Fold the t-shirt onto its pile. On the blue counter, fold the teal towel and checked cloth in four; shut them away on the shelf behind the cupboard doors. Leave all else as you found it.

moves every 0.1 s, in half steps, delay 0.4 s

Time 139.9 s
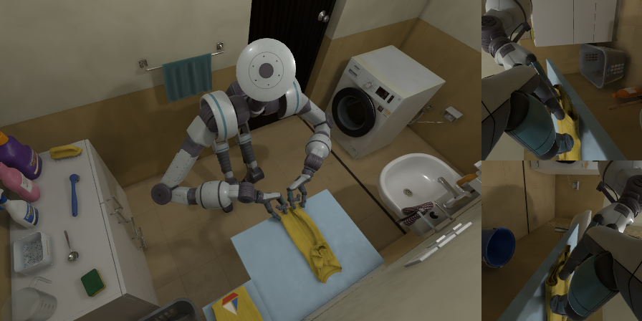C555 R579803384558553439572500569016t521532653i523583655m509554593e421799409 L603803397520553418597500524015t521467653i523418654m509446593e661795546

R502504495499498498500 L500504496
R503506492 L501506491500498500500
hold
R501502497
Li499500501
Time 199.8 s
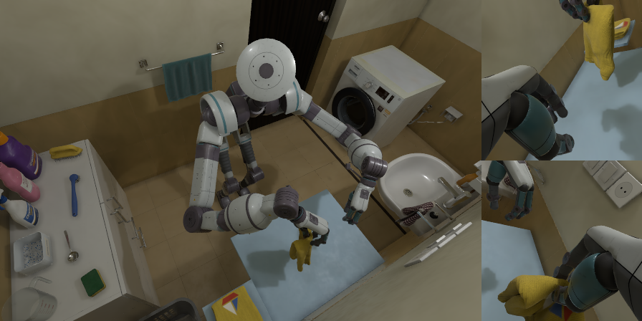C555 R590737332513597479596483480000t522544654i534563655m505564655e474765358 L646761368492598482528519594031t522468653i530416654m506416654e681770497

R466488477495468508500 L495502493495506504500
R466490477494468507500 L497504493495506504500
R466490477494468507500 L497504493493506503500
R466488479493466509500 L497502493493506503500
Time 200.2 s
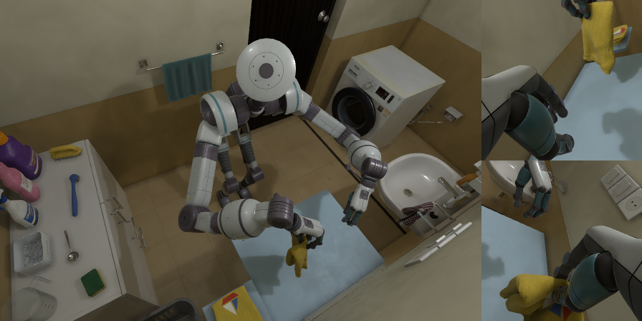C555 R583735328513596477599488504000t522544654i534563655m505564655e470761357 L645762367490597478531524592031t522468653i530416654m506416654e680772497

R466486477493466509500 L496502495494506502500
R466488477493468509500 L498502494495504504500
R466490472493470511500 L495502493493504505500
R465490470492470514500 L495502491493506505500
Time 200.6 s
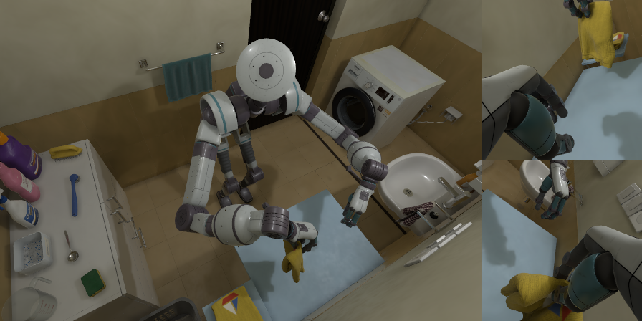C555 R576733323514596475596493527000t522544654i534563655m505564655e467757355 L644762365486596474535529589031t522468653i530416654m506416654e679774497

R464492467492472518500e491448486 L497504493494506502500
R463494465490472519500e482436486 L497502493494506502500
R462494463491474521500e476430488 L495502493494506502500
R462494463491474521500e483434489 L495502493495506504500
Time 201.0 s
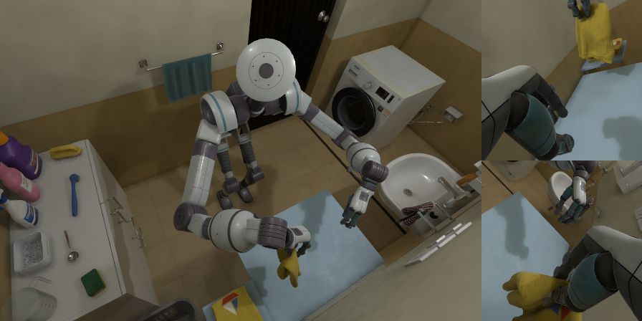C555 R569731317514595472588502548000t522544654i534563655m505564655e466752354 L643762364483594471537533587031t522468653i530416654m506416654e678776498

R462494461490474519500e484436491 L497504493495506504500
R462496463490474519500e485436493 L497504493493506503500
R462494463490474519500e487436494 L497502493493504503500
R462494463491474521500e492440497 L495502493494504502500
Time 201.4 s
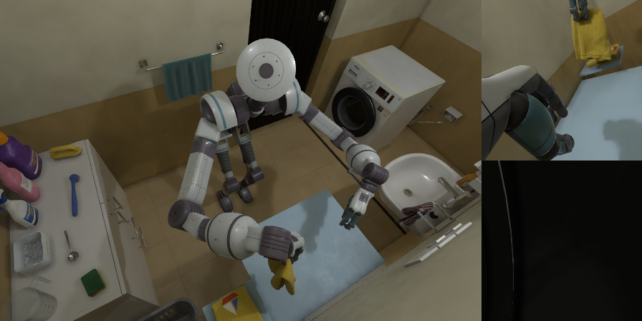C555 R561730310507594467575517564000t522544654i534563655m505564655e463740351 L642763362480593468541537583031t522468653i530416654m506416654e677778497

R463494465491474521500e493444498 L495502493495506504500
R463496465488476519500e491448499 L497502493495506504500
R462496463488476519500e488450502 L497504493494506502500
R462494463490474519500e494446500 L495502493493506503500
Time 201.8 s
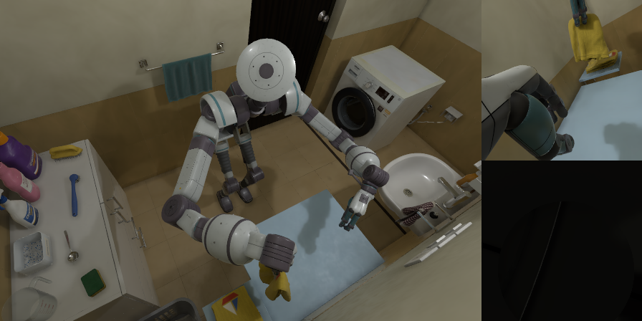C555 R554729301501592461559531575000t522544654i534563655m505564655e460727350 L642763360477591465543542580031t522468653i530416654m506416654e675780497

R462492463491474521500e494448502 L495502493493506503500e496508500
R463498465491474521500e491454505 L495506493495506504500
R465494464489472517500e488456507 L497500493495504504500
R464498462489472515500e489458504 L495504493494506502500
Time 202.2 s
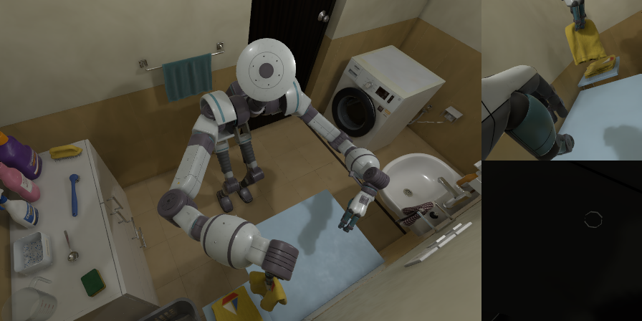C555 R546728293496588453540544580000t522545654i534563655m505564654e458716349 L641764359474589462545546576031t522468653i530416654m506416654e674782496

R466500461488472513500e485460506 L497504493494506502500
R472500461488470509500e482468509 L497500493493506503500
R479500461491468504500e480480510 L499498492493504503500
R480508463492466501500 L495506493495506504500
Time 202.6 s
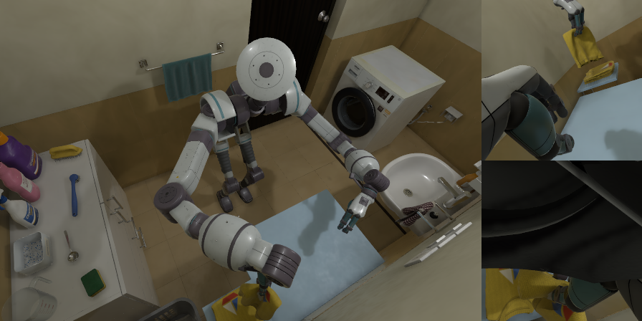C555 R538727285496584446517554582000t522545654i534563655m505564654e457706350 L640764357470586460547550573031t522468653i530416654m506416654e672783495

R483506460491466499500 L495504491495506504500
R482506458490468497500 L495502491494506502500
R483506460490468497500 L497504493494506502500
R483504461490468497500 L497502493494506502500
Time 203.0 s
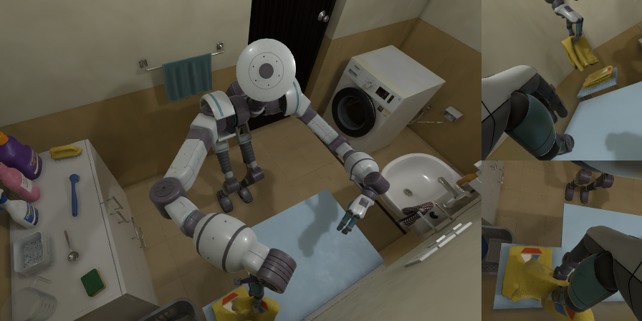C555 R533728277504579439496561579000t522545654i534563655m505564654e453700352 L639765356467584457549555568031t522468653i530416654m506416654e671786494

R484504463491468499500 L495502493495504504500
R485506465491472499500 L497502493495504504500
R487504473493478498500 L498502494494504502500
R492502479493484498500 L499502496
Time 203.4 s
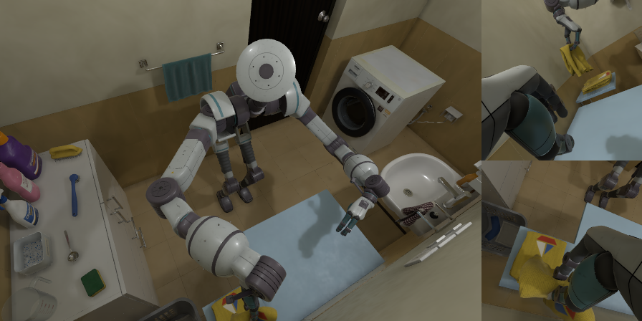C555 R531728268520575437479566572000t522545654i534563655m505564654e450701352 L638765354463581455551558564031t522468653i530416654m506416654e669788492

R496500489496490500500
hold
hold
hold
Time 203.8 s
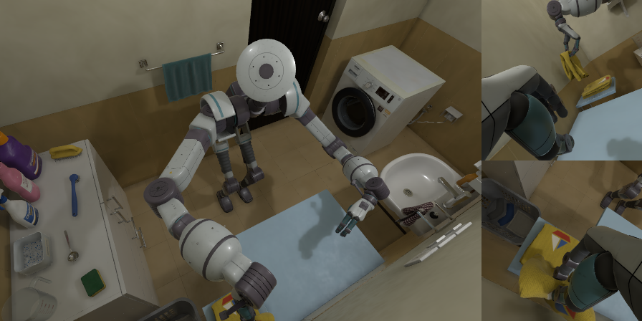C555 R528729261532572438467570564000t522545654i534563655m505564654e448703353 L637765352460579453552561560031t522468653i530416654m506416654e667789490

hold
hold
hold
hold
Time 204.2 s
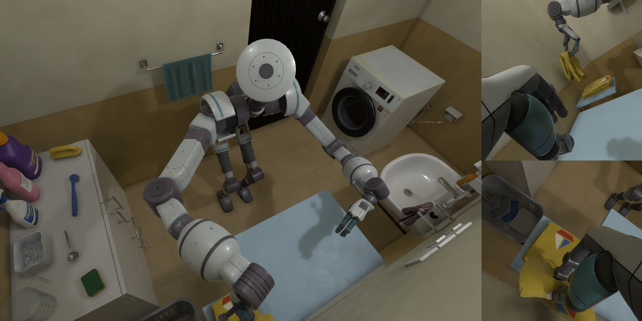C555 R528729260534571438466571562000t522545654i534563655m505564654e447703353 L637766352460579453552561560031t522468653i530416654m506416654e667790490

hold
hold
hold
hold
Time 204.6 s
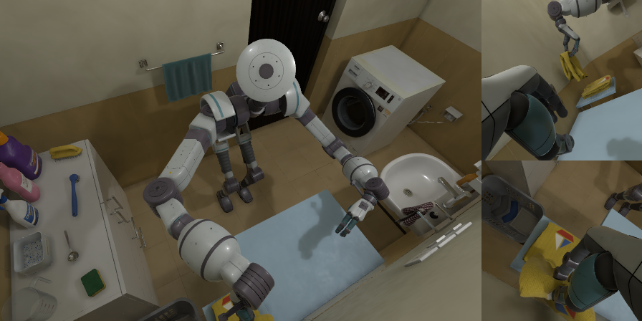C555 R528729260534571438466571562000t522545654i534563655m505564654e447703353 L637766352460579453552561560031t522468653i530416654m506416654e667790490

hold
hold
hold
hold
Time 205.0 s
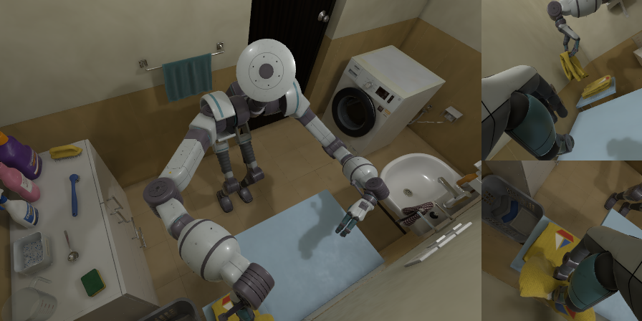C555 R528729260534571438466571562000t522545654i534563655m505564654e447703353 L637766352460579453552561560031t522468653i530416654m506416654e667790490

hold
hold
hold
hold
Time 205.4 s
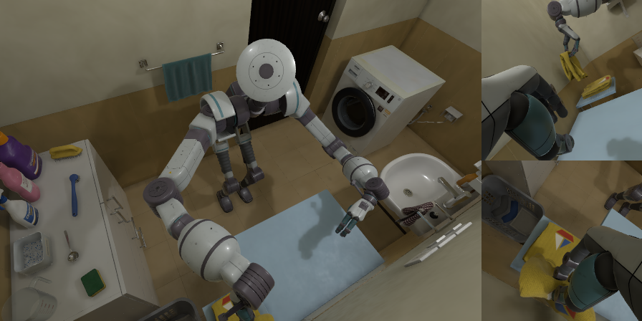C555 R528729260534571438466571562000t522545654i534563655m505564654e447703353 L637766352460579453552561560031t522468653i530416654m506416654e667790490

hold
hold
hold
hold
hold
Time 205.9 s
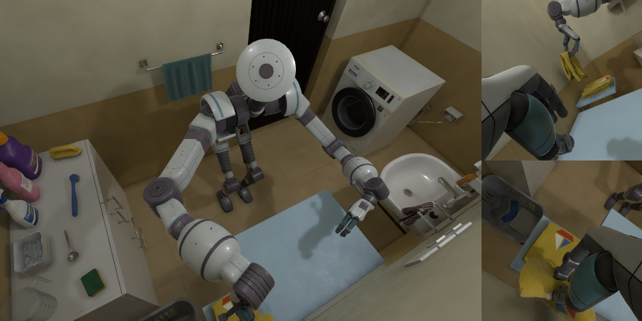C555 R528729260534571438466571562000t522545654i534563655m505564654e447703353 L637766352460579453552561560031t522468653i530416654m506416654e667790490

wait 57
R501502497497500499500
R502506495494500496500
R503508492490500495500e484502504
R503510490487500494500
R504510488486500492500
R503512486484500491500
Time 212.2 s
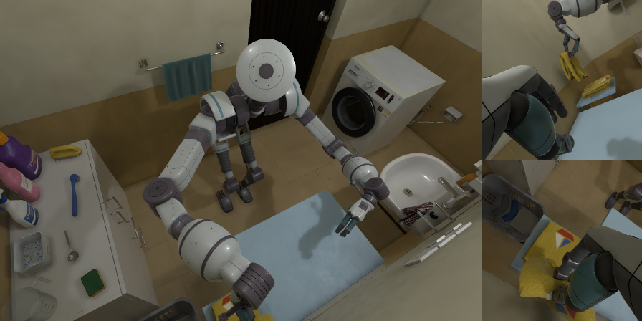C555 R528729260534570437466572561000t522545654i534563655m505564654e447703353 L637766352460579453552561560031t522468653i530416654m506416654e667790490

R505512485484498491500
R503512486484498491500
R506512487483500489500
R504518488484500491500
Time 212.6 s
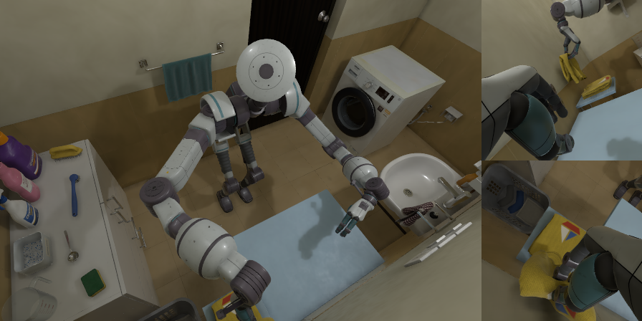C555 R529731257537562431470578555000t522545654i534563655m505563654e444704354 L637766352460579453552561560031t522468653i530416654m506416654e667790490

R502530493485500493500
R500540500486498492500
R495548510489498493500
R486544520492500495500e458518520
